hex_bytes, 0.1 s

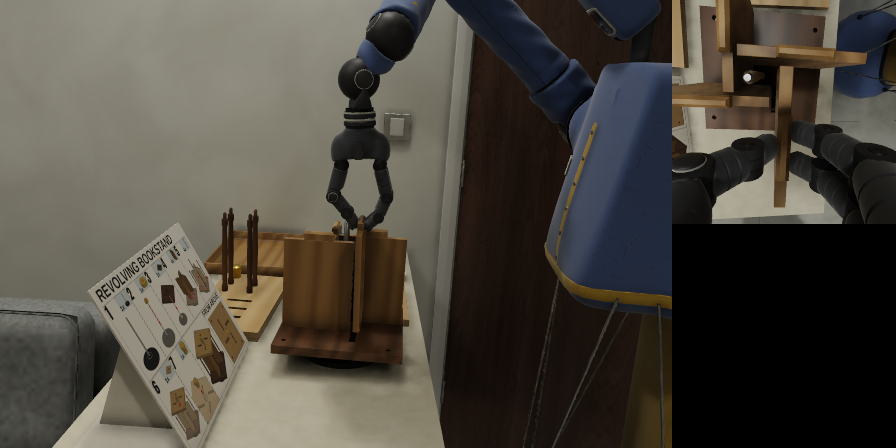R 61 275 1172, 7 100 0, 99 -7 -11, 6, tips 0 -15 176, 15 13 178, -15 13 178. Base. Camera 581, 1 24 97, 100 -4 0

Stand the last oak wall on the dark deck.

8067FB81C800800800FFF800800800800800800800800800800800800
